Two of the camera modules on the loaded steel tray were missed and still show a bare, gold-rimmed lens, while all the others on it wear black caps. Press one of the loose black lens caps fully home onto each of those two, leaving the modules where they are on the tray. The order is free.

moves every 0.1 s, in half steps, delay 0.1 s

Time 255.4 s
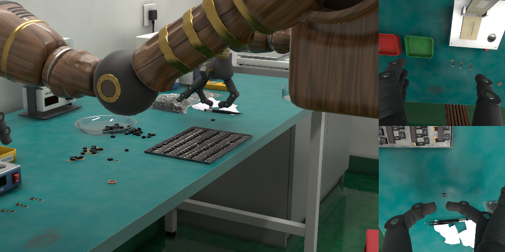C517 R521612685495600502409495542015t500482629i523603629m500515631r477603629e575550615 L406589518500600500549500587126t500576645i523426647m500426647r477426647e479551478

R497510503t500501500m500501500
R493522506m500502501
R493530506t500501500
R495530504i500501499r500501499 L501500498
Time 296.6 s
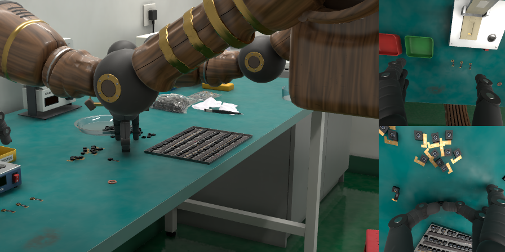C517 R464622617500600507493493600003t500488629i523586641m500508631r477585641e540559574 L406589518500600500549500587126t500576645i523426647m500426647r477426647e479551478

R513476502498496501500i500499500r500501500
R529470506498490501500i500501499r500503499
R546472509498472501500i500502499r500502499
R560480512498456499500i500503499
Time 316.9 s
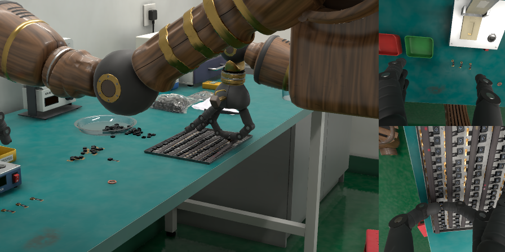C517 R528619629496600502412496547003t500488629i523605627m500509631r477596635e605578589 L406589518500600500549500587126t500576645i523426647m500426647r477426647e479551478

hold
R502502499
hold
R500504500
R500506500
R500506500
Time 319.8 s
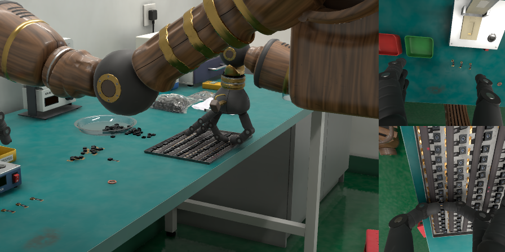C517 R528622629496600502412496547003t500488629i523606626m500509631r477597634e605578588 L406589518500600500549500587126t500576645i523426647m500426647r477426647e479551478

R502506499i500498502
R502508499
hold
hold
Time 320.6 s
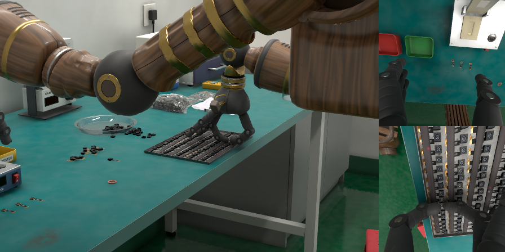C517 R528622628497600502412496547003t500489628i523604628m500510631r477597634e605578588 L406589518500600500549500587126t500576645i523426647m500426647r477426647e479551478

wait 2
Rt500501499m500497498r500504497
Rt500501500m500499500r500501499
Rt500499500m500501500r500500501
Rt500497500m500503500
Rt500496500m500504500
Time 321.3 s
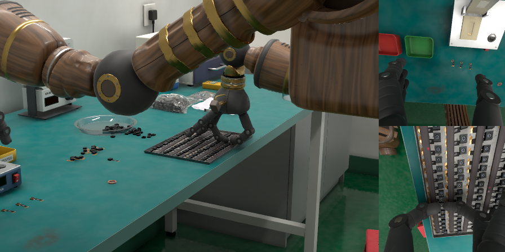C517 R528622629496600502412496547003t500489629i523604628m500510631r477597634e605578588 L406589518500600500549500587126t500576645i523426647m500426647r477426647e479550478

Rt500495500m500504500r500499501
hold
Rt500496501r500498502
Rt500496502r500501499
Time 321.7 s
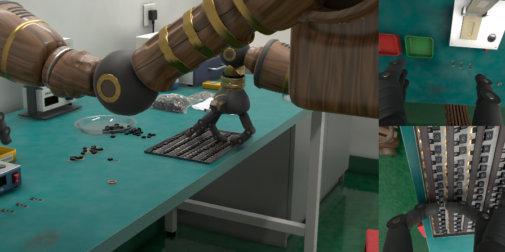C517 R528622629496600502412496547010t500486627i523604628m500514631r477596635e605578588 L406589518500600500549500587126t500576645i523426647m500426647r477426647e479550478

Rt500496502
hold
hold
R502494499t500490503m500506500r500504496
R502486499t500480502i500499501m500514500r500505496
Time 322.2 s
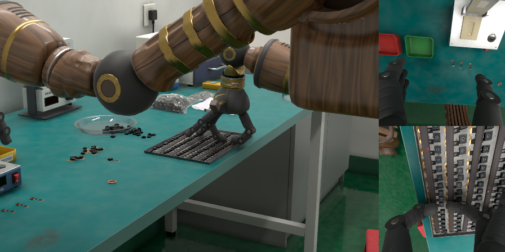C517 R528622629496600502412496547013t500484628i523604628m500514631r477594636e605578588 L406589518500600500549500587126t500576645i523426647m500426647r477426647e479550478

R500474500t500478502m500518501r500504497
R500460500t500487501r500504497
R502442499t500495501r500504496
R505426496r500504496
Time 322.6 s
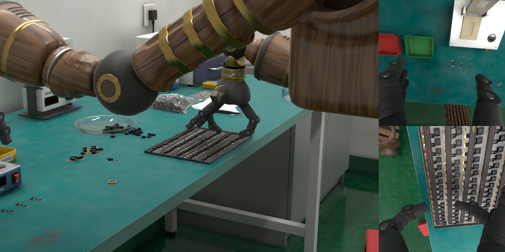C517 R528616629496600502412496547047t500465630i523603629m500530632r477598634e605577590 L406589518500600500549500587126t500576645i523426647m500426647r477426647e479551478

R509416495t500501500
R512414492r500503498
R518426491r500502498
R521444492498500501500r500504496
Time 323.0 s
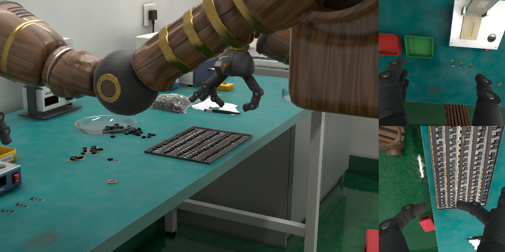C517 R530597627496600503412495547050t500465630i523603629m500533632r477599633e607572598 L406589518500600500549500587126t500576645i523426647m500426647r477426647e479550478

R513468496r500504497
hold
hold
hold
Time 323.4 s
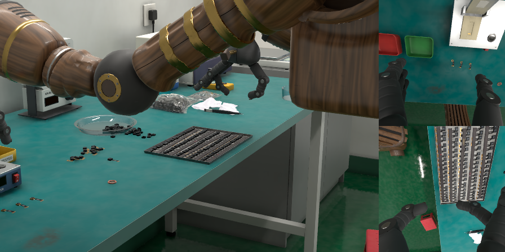C517 R533591627496600502412495547050t500465630i523603629m500533632r477602629e610568603 L406589518500600500549500587126t500576645i523426647m500426647r477426647e479550478

hold
hold
hold
hold
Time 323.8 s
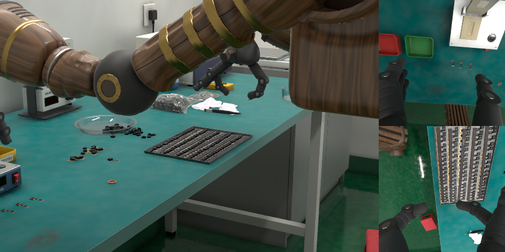C517 R533591627496600502412495547050t500465630i523603629m500533632r477603629e610568603 L406589518500600500549500587126t500576645i523426647m500426647r477426647e479550478

hold
hold
hold
hold
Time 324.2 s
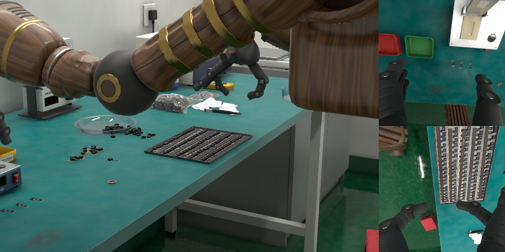C517 R533591627496600502412495547050t500465630i523603629m500533632r477603629e610568603 L406589518500600500549500587126t500576645i523426647m500426647r477426647e479551478

done
